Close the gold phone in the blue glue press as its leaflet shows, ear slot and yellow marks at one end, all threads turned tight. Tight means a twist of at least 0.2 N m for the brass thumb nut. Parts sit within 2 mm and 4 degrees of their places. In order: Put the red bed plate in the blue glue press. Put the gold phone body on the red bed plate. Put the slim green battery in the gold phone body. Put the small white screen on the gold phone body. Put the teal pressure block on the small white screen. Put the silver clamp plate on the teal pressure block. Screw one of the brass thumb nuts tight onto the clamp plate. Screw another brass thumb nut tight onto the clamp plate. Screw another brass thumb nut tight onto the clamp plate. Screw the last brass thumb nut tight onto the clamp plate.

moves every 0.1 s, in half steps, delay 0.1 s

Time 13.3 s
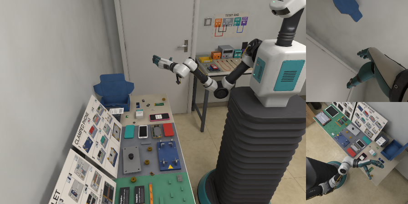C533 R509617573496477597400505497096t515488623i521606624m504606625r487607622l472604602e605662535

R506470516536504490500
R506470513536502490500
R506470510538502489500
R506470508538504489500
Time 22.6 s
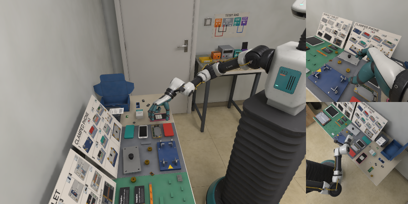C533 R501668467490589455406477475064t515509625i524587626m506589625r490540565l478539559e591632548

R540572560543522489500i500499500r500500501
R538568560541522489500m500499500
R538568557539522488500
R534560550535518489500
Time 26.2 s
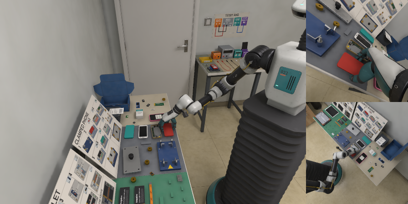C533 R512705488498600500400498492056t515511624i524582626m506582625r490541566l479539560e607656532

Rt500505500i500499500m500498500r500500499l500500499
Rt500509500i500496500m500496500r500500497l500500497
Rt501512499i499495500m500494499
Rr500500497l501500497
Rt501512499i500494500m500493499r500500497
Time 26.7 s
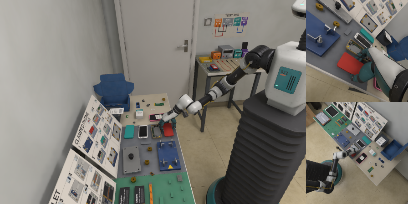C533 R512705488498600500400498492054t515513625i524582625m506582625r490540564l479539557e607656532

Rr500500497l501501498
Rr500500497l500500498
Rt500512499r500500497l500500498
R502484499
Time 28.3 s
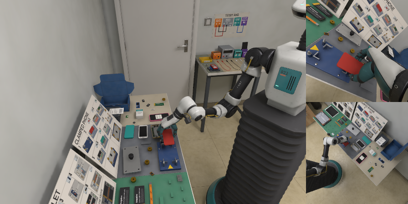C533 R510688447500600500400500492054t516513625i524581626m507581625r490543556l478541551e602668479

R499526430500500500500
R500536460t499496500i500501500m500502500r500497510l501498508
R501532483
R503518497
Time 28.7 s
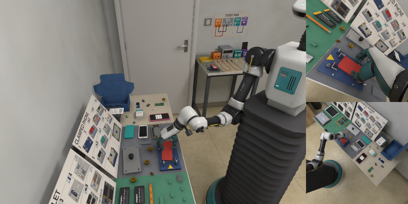C533 R509694435500600501400500492044t516519624i524578626m506578625r490541561l479540556e603666470

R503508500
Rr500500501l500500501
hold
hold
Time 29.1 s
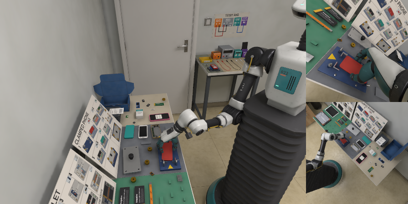C533 R509696435500600500400500492050t515515624i524579626m506580625r490540566l479539560e604667470

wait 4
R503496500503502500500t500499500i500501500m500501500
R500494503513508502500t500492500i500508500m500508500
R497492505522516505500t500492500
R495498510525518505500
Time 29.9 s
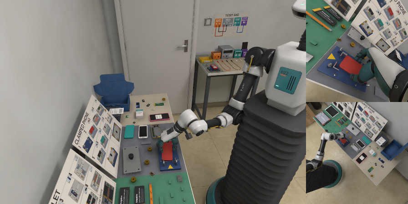C533 R509696435499600503400500494055t515512624i524582626m507582625r490540566l479539560e604666469

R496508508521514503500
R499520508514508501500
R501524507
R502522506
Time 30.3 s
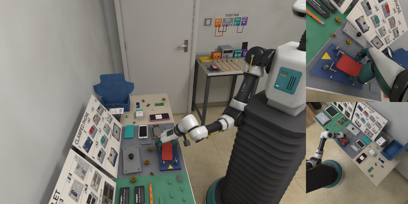C533 R508698438498598518400498504065t515507624i524587626m507587625r490540566l479539560e603665464

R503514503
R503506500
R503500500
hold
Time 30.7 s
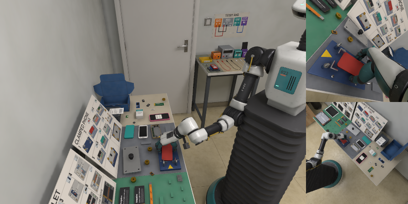C533 R508701438498598518400498504065t515507624i524587626m507587625r490540566l479539560e604665465

hold
hold
hold
R504496502
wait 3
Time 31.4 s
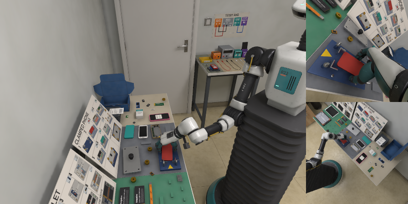C533 R508701439498598518400498504065t515507624i524587626m507587625r490540566l479539560e604665465

Rt500506500i500496500m500495500
hold
Rt500506500i500496500m500495500
Ri500496500m500496500
Ri500499500m500499500
Rt500507500i499498500m500497500r500500498l500500498
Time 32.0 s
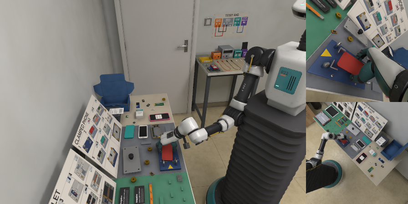C533 R508701439498598518400498504056t515512624i524582626m507582625r490540566l479539560e604665465

Rt501512499i499496499m500496499r500500497
Rm500495499r500500497l501500497
Rt501512499i500494500m500494499r500500497
Ri500493500m500493499r500500497l501501498
Rt500511499r500500497l501500498
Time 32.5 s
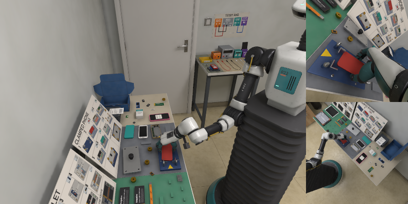C533 R508701439498598518400498504054t515514624i524582625m507582625r490540562l479539556e604665465

Rr500500497l500500498
hold
Rr500501497l500500498
R502484499
R502462499
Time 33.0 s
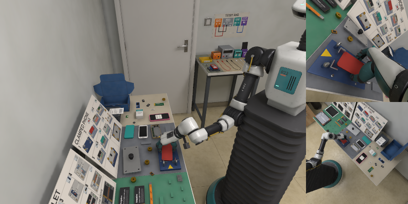C533 R508701439498598518400498504054t515513625i524582625m507582625r490541558l479540553e604665465

R505446496494496500500r500501499l500501499
R508446494486490499500
R511466491479484497500
R509494489475482495500m499494499r499501499l500501499
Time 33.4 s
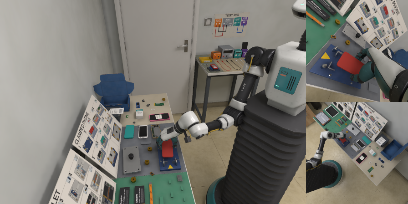C533 R509692437498599510400498498054t515513625i524582625m507582625r490542557l478541552e603666466

R509514492478484495500
R506520495
R503512497
R503506497
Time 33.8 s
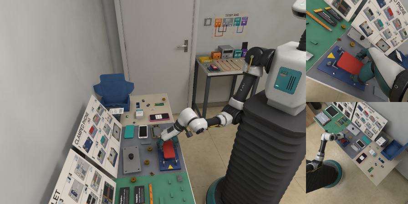C533 R510696436500600500400500491054t515513625i524582625m506582625r490542556l478542551e604667471

hold
hold
hold
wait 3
R502506499
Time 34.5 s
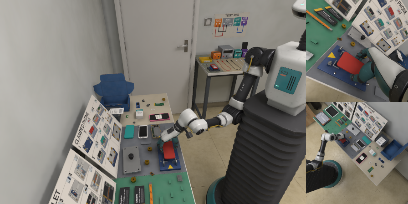C533 R510696436500600500400500491054t515513625i524582625m506582625r490542556l478542551e604667471

R500518497
R500526497502502499500
R500524497
R502516499
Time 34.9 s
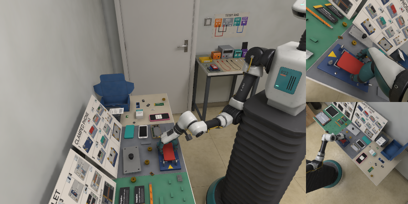C533 R509701435501600501400501492054t515513624i524582625m506582625r490542556l478542551e604667471

R503512500
hold
hold
Rt500509499i500496500m500495500r500501500
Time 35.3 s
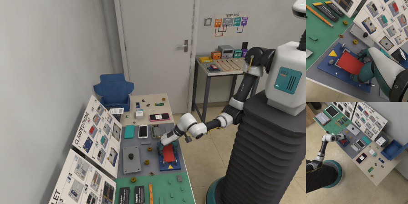C533 R509702436500600501400500492055t515512625i524582625m506582625r490543556l478542551e605667471

Rt500503500i500498500m500498500r500501500
Rt500499500i500501500m500501500r500499500
Rt500497500i500503500m500503500r500499500
Rt500496500i500505500m500505500
Ri500504500m500504500
hold
Ri500502500m500502500
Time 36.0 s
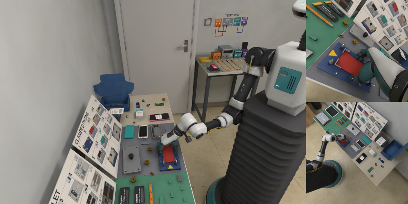C533 R509702436500600501400500492063t515508625i524586625m506586625r490542556l478542551e605667471

R502496499
R502478499
R502458499
R500444497498500501500t500499500i500499500m500499500r500499502l500499502
R502446499r500499506l501498505
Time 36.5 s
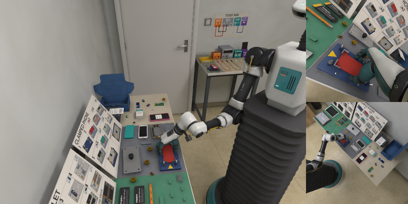C533 R509698436500600501400500492065t515508625i524587625m506588625r490542556l478541551e604667471

R502458499l500499504
R503470500
Rr500500502l500500502
R502492499r500500502
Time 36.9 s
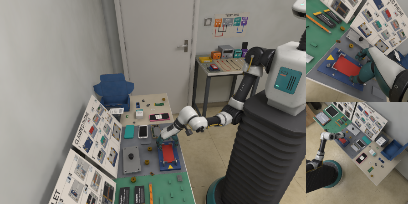C533 R509691436500600500400500492064t515507625i524586625m506587625r490541562l478540556e603666470

Rr500500502
Rr500500502l501500502
Rr500500502
R501490504t500503500i500498500m500498500l501499502
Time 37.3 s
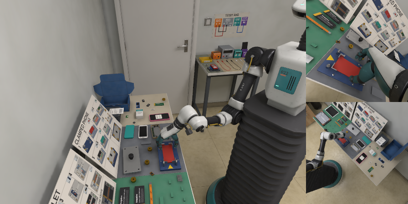C533 R509691436500600500400500492064t515507625i524586625m506587625r490541565l479540558e603666470

R499476514t501507500i499496500m500496500r500500499l500500499
R490474537t501500500i499500500m500499500r500499501l500500501
R480486566500498503500t500497500i500501500m500501500
R473500591r500500501
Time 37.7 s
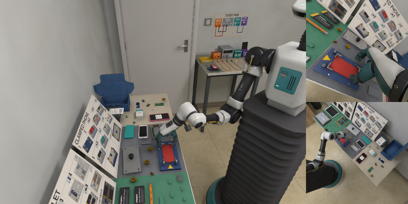C533 R507688442500600500400500492061t515509625i523585625m506585625r490540566l479539559e600666476

R467506604
R464506609
R465508611
R467506607500498503500
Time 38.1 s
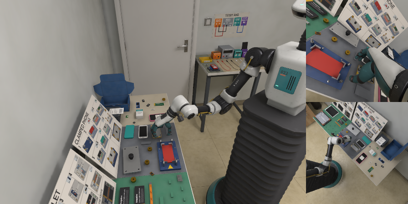C533 R500690463499600500400499491063t515508625i524585625m506586625r490540566l479539560e594664500

R469506600
R473506589
R478506573
R485508550
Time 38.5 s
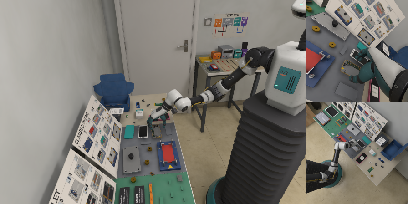C533 R494692481498600500401498490063t515508625i524585625m506586625r490540566l479539560e591656519

R492512525
R499512508
hold
hold
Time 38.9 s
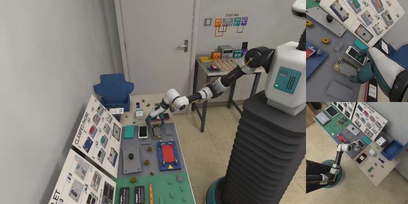C533 R493694485498600500401498490063t515508625i524585625m506586625r490540566l479539560e591655522

R502498499
hold
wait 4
R500510497500496503500
R499526498500494503500
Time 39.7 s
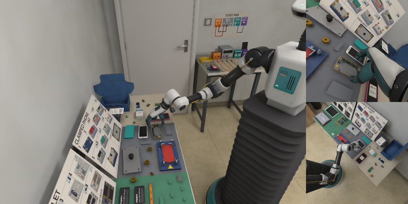C533 R493694485498600500401498490063t515508625i524585625m506586625r490540566l479539560e591655522

R499538498
R500536497500498500500
R503530497
R502522499
